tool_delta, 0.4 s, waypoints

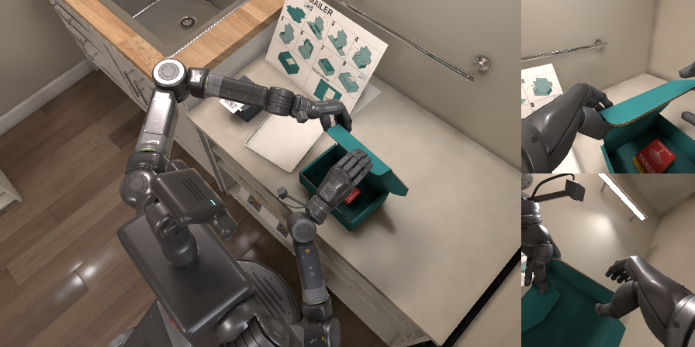R 169 952 504, 70 28 65, 21 -96 19, 60, tips 15 9 125, 21 84 125, 4 85 125, -12 85 122, -27 87 109. L 158 1006 635, 48 80 -36, -83 27 -49, 0, tips 14 -34 123, 23 -51 122, 4 -47 125, -13 -47 122, -28 -49 109. Base. Camera 1979, -8 89 45, 100 9 0

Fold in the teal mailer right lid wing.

R484551500538518495500t500501500i500500500m500500500r500500500l500500500 L498501501500500500499t496472488i497513493m502519487r500500500l500500501 B500500500
